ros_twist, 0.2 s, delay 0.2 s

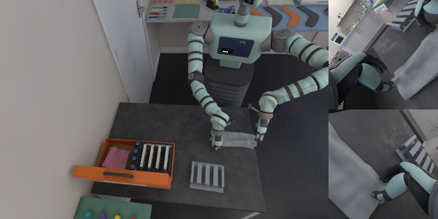R 592 19 20, -36 -9 -93, 90 23 -38, 33, tips 13 16 104, 18 60 105, 3 62 105. L 527 207 80, 2 0 -100, -99 -12 -2, 34, tips 13 -16 104, 17 -63 105, 4 -62 105. Base. Camera 1118 -35 1010, -54 -25 -80, -32 94 -8

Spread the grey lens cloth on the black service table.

right_twist: {linear: {x: 0.024, y: 0.004, z: -0.001}, angular: {x: 0.09, y: -0.28, z: 0.01}}
right_gripper: {position: 0.036}
right_thumb: {thumb_x: 0.000, thumb_y: 0.000, thumb_z: 0.000}
right_index: {index_x: 0.005, index_y: 0.007, index_z: -0.003}
right_middle: {middle_x: 0.000, middle_y: 0.000, middle_z: 0.000}
left_twist: {linear: {x: 0.000, y: 0.000, z: 0.000}, angular: {x: 0.00, y: 0.00, z: 0.00}}
left_gripper: {position: 0.035}
left_thumb: {thumb_x: 0.000, thumb_y: 0.000, thumb_z: 0.000}
left_index: {index_x: 0.000, index_y: 0.000, index_z: 0.000}
left_middle: {middle_x: 0.000, middle_y: 0.000, middle_z: 0.000}
cmd_vel: {linear: {x: 0.000, y: 0.000}, angular: {z: 0.00}}
